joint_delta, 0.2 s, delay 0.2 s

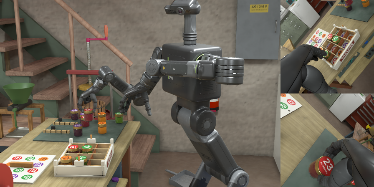R joints 6 38 3 127 19 -101 42, 392 -375 175, 0 -1 -100, 87 -49 0, 44, tips 15 16 124, 24 75 125, 6 76 125, -10 42 56, -22 42 51. L joints 109 65 -104 133 89 -51 15, 346 148 292, 0 0 -100, -57 82 0, 96, tips 15 12 123, 21 -106 124, 4 -106 125, -13 -107 122, -28 -104 102. Torso joints 374. Base. Camera 1010 1564 740, -42 -88 -23, -90 44 -2

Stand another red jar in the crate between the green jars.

R660418312422479519448486t502526494i499487498m500487497r500500500l501499501 L500501500500500500499500 B500500500
